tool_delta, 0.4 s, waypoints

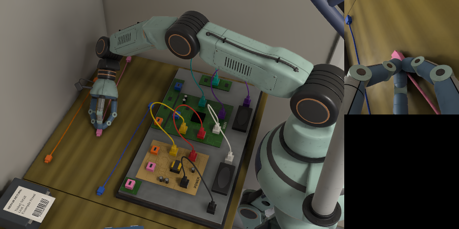R -230 1069 862, -12 62 -78, -2 78 63, 0, tips 0 -7 146, 7 4 147, -8 3 145. Base. Camera 1907, 0 76 65, 100 0 0

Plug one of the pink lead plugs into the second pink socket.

R502482486500500500499t500504501i500501500m499502501 B499500500
